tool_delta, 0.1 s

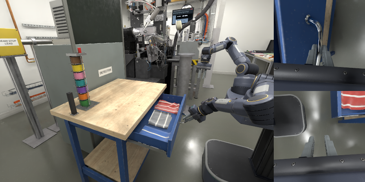R 555 315 1075, -18 97 -18, -89 -8 44, 24. L 332 533 760, -56 73 39, 65 68 -33, 12. Base. Camera 1247, -1 37 93, 100 3 0

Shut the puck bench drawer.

R500500500500500500500 L499483515507504500497 B500500500
